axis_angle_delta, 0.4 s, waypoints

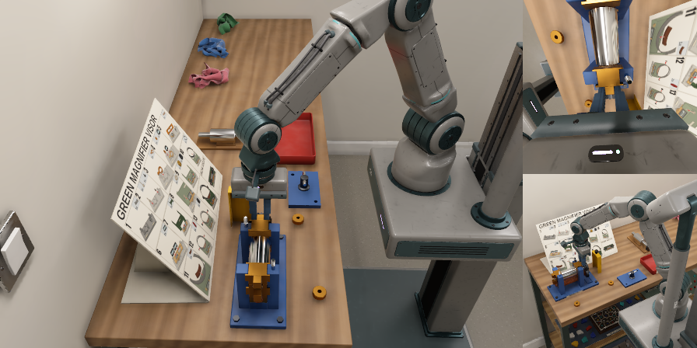R 474 248 1001, 0 0 -100, 100 1 0, 15. Base. Camera 431 913 1684, 4 -76 -65, -100 -4 -2

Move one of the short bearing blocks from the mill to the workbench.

position: -0.1 -0.1 6.1; rotation: -0.17 -0.96 -0.24 0.4; gripper: 0.0
base: 0.0 0.0 0.0
